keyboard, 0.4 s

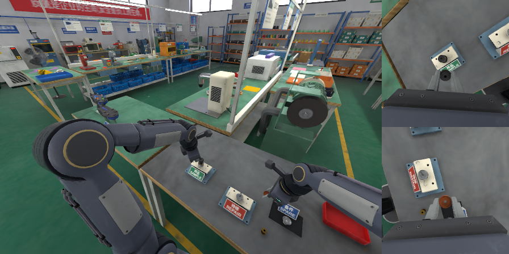R 316 547 310, -11 95 30, 73 -13 67, 31. L 23 500 473, 21 93 31, 26 25 -93, 24. Base. Camera 665, 0 57 82, 100 0 0

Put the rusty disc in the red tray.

R> d98 f1 s19 i1 e8 j3 x6 L> x8
